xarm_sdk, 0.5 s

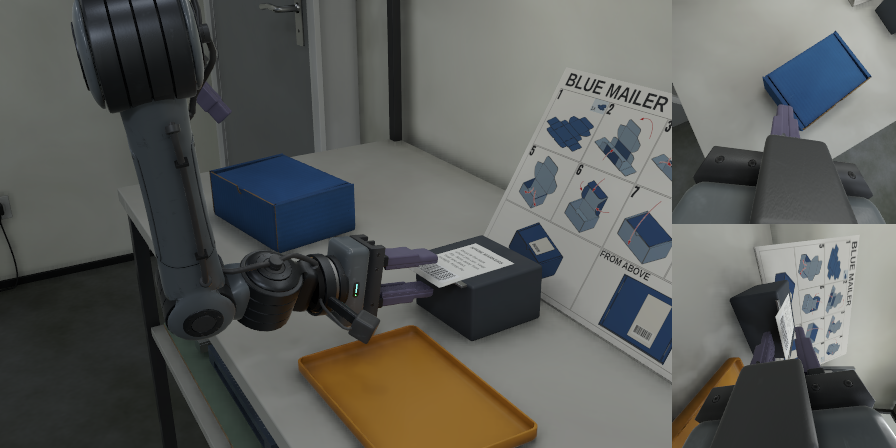R 354 -361 78, 98 4 -17, 17 1 99, 32. L 306 199 168, 51 -39 -76, -61 -80 0, 0. Base. Camera -127 -1113 511, 41 83 -38, 89 -46 -4
right.set_servo_cartesian([353.7, -360.6, 78.3, 99.8, 0.3, 92.2])
right.set_gripper_position(289)
left.set_servo_cartesian([306.0, 199.0, 168.3, -179.9, -40.2, -37.4])
left.set_gripper_position(0)
base.move(0.0, 0.0, 0.0)

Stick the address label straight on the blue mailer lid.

right.set_servo_cartesian([354.0, -359.8, 78.0, 100.0, 0.3, 92.2])
right.set_gripper_position(0)
left.set_servo_cartesian([305.8, 199.1, 168.3, -179.8, -40.2, -37.4])
